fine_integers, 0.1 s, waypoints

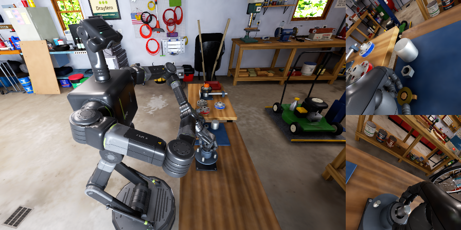R 467 -2 126, 0 -1 -100, 94 -34 0, 41, tips 15 16 125, 23 73 126, 7 72 124, -10 43 56, -22 41 51. L 444 321 5, 0 0 -100, -85 -53 0, 20, tips 16 -22 106, 17 -70 107, 7 -43 74, -10 -40 66, -21 -39 60. Base. Camera 349 -615 776, -8 81 -57, 100 7 -4
46698,-187,12623,25656,17999,-78,4109,1488,1641,12463,2317,7348,12567,675,7154,12426,-1002,4318,5581,-2181,4143,5069,44450,32081,549,-27485,15185,61,1958,1638,-2198,10636,1691,-6974,10748,651,-4336,7398,-985,-4027,6606,-2141,-3912,5976,0,0,0

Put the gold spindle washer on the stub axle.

46769,-215,12657,25835,18021,-129,5647,1487,1039,12463,2322,8202,12568,676,8498,12535,-999,4133,6130,-2135,3993,5545,44456,32075,519,-27545,15330,6,1750,1637,-2358,10540,1695,-6624,10614,651,-4336,7198,-985,-4027,6406,-2091,-3912,5776,20,-5,-1
